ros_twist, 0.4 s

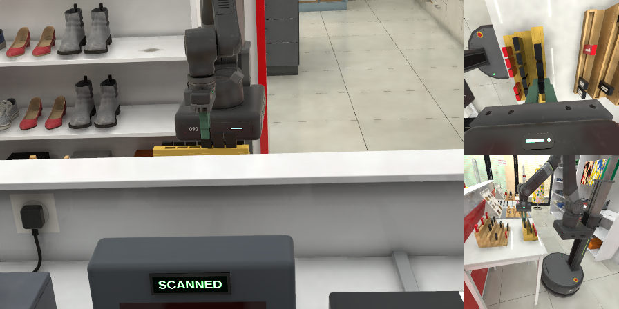R 484 14 141, 0 0 -100, 100 1 0, 11. Base. Camera 2020 252 751, -91 -10 -40, -9 99 -5

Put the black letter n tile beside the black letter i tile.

twist: {linear: {x: 0.000, y: 0.000, z: -0.026}, angular: {x: 0.00, y: -0.01, z: 0.03}}
gripper: {position: 0.007}
cmd_vel: {linear: {x: 0.000, y: 0.000}, angular: {z: 0.000}}
